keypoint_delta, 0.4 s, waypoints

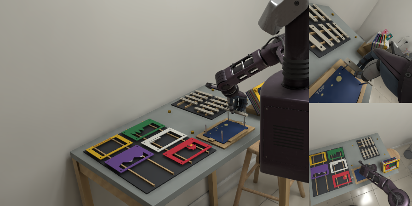R 250 759 1488, -4 100 4, 67 0 74, 12, tips 12 27 104, 17 51 105, 3 51 105, -11 50 103, -24 47 92. Base. Camera 834, -5 42 91, 99 11 0

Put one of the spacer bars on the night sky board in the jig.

R500509497507500510492500492t500510497i500494498m500497499r500498499l500500500 B500500500
